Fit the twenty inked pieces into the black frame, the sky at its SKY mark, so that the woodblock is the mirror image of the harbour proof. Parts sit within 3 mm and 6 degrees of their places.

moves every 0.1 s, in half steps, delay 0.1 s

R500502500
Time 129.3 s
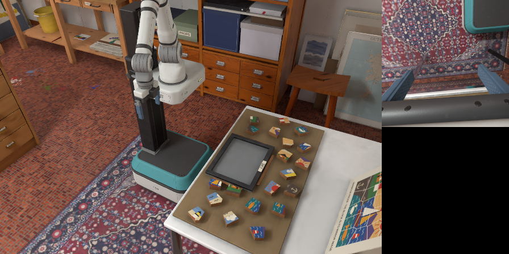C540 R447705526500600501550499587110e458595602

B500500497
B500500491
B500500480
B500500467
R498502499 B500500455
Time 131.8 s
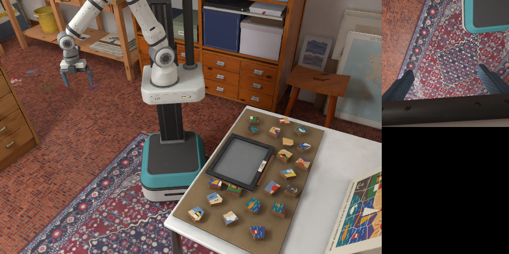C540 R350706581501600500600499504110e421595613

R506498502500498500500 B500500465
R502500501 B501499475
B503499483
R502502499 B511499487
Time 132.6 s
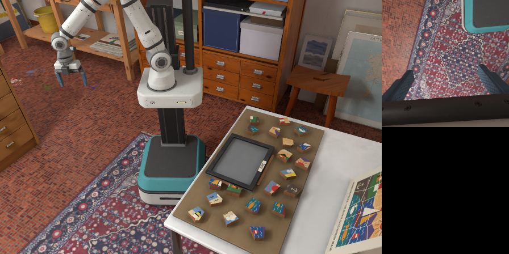C540 R346705576501600500600499496110e418595602

B548500481
B548500480
R501502502 B545500480
B540499481
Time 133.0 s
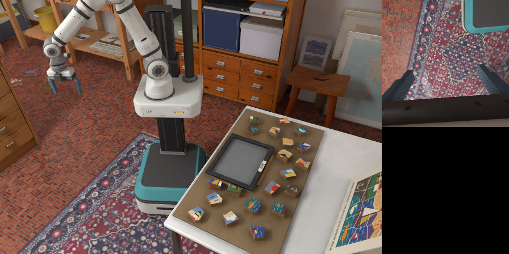C540 R342706559501600500600499492110e416595584

R500502500 B531499484
B521499488
hold
B503498502
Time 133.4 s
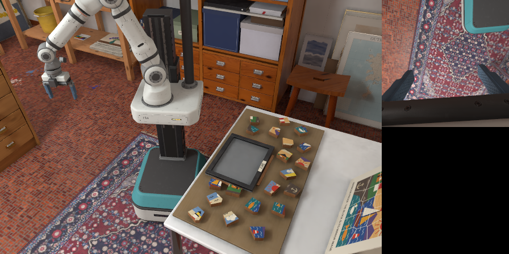C540 R341706554501600500599499490110e415595575

B502498512
B504498525
B505498542
B506498558
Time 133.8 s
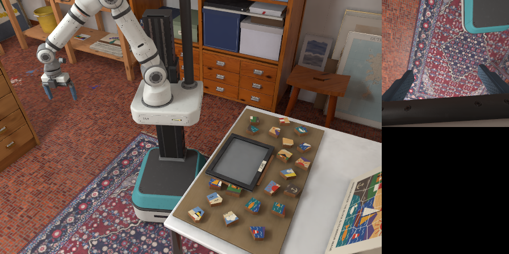C540 R342705549501600500600499493110e415595572

R501502498 B507498572
B509499584
R503502497 B510498595
B511499604
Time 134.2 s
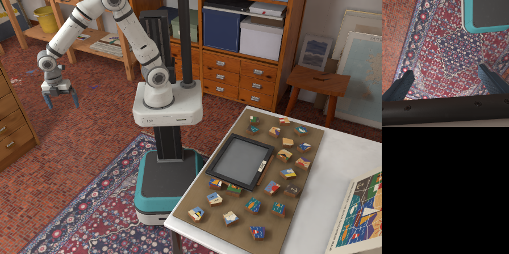C540 R351705530501600500600499508110e420595564

B512499612
B512499620
R501502498500498500500 B512499626
B514502627
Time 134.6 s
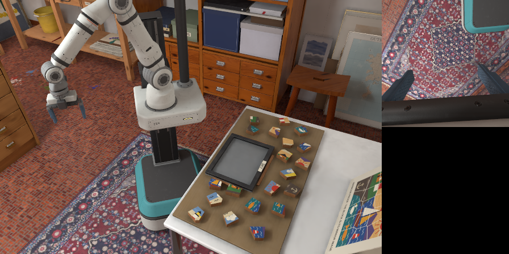C540 R367706507501600500596499529110e427595554

B514501627
B511499622
B513503612
B512504601
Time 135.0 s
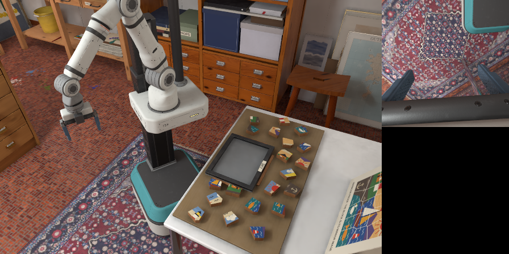C540 R393706484501600501585499552110e439595545

B509500589
R486506505 B508502577
R501502502 B508504563
B503502552
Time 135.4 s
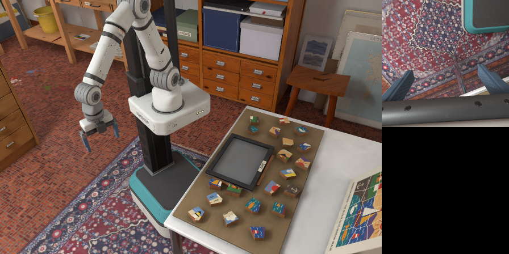C540 R413705473500600501575499566110e447595541

R489504501500502500500 B502503538
R498502501
hold
R494502500
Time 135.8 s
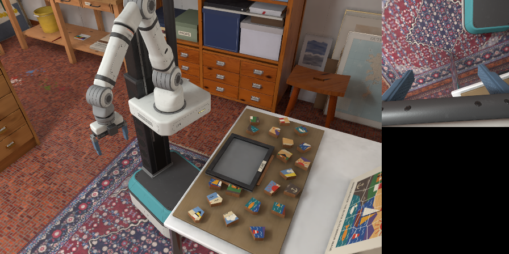C540 R418705470500600501572499570110e449595540

hold
hold
hold
hold
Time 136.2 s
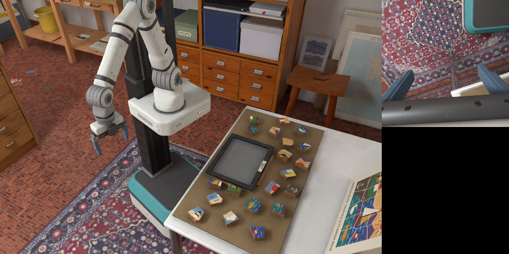C540 R418705470500600501572499570110e450595540

hold
hold
hold
hold
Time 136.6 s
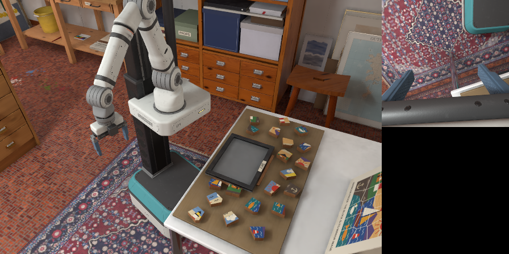C540 R419705470500600501571499570110e450595540

R513506499500496500460 B500500500
R527510499500492500460
R551516495500486500460
R572522495500478500460
